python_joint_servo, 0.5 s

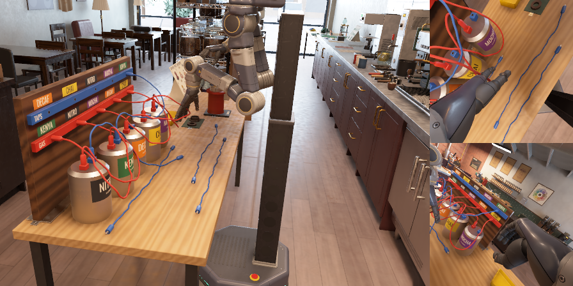R joints 2 -17 62 128 84 -100 -57, 294 -271 395, 37 31 -88, 78 41 47, 26, tips 15 26 124, 21 67 125, 4 67 125, -13 68 121, -27 70 109. L joints -23 -11 -1 118 5 -102 3, 244 98 230, -51 13 -85, -77 36 52, 48, tips 69 -88 87, 34 -145 94, 6 -157 97, -23 -148 93, -49 -124 82. Torso joints 825. Base. Camera -80 1625 734, 15 -92 -37, -98 -18 4
right.servo_j([0.032, -0.291, 1.089, 2.234, 1.465, -1.741, -0.990])
right.gripper.move(0.026)
right.move_thumb(0.015, 0.026, 0.124)
right.move_index(0.021, 0.067, 0.125)
right.move_middle(0.004, 0.067, 0.125)
right.move_ring(-0.013, 0.068, 0.121)
right.move_little(-0.027, 0.070, 0.109)
left.servo_j([-0.409, -0.186, -0.009, 2.065, 0.081, -1.782, 0.057])
left.gripper.move(0.048)
left.move_thumb(0.069, -0.088, 0.087)
left.move_index(0.034, -0.145, 0.094)
left.move_middle(0.006, -0.157, 0.097)
left.move_ring(-0.023, -0.148, 0.093)
left.move_little(-0.049, -0.124, 0.082)
torso.move(0.825)
base.move(0.000, 0.000, 0.000)

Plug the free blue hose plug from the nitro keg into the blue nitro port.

right.servo_j([0.033, -0.292, 1.088, 2.235, 1.466, -1.741, -0.990])
right.move_index(0.021, 0.068, 0.126)
right.move_middle(0.004, 0.068, 0.125)
right.move_little(-0.028, 0.069, 0.110)
left.servo_j([-0.419, -0.294, -0.035, 2.125, 0.029, -1.596, 0.124])
left.move_index(0.034, -0.145, 0.095)
left.move_middle(0.006, -0.156, 0.098)
left.move_little(-0.050, -0.124, 0.082)
